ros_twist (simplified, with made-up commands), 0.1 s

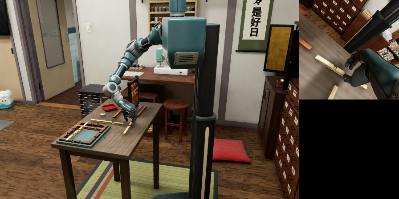R 290 -207 807, 0 0 -100, -96 28 0, 20, tips 15 29 125, 24 64 126, 7 65 125, -10 40 66, -21 39 60. Base. Camera 278 1146 1440, -8 -93 -35, -100 9 -2

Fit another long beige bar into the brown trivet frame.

twist: {linear: {x: 0.001, y: 0.001, z: -0.013}, angular: {x: 0.00, y: 0.00, z: 0.00}}
gripper: {position: 0.020}
thumb: {thumb_x: 0.000, thumb_y: 0.000, thumb_z: 0.000}
index: {index_x: 0.000, index_y: 0.000, index_z: 0.000}
middle: {middle_x: 0.000, middle_y: 0.000, middle_z: 0.000}
ring: {ring_x: 0.000, ring_y: 0.000, ring_z: 0.000}
little: {little_x: 0.000, little_y: 0.000, little_z: 0.000}
cmd_vel: {linear: {x: 0.000, y: 0.000}, angular: {z: 0.00}}
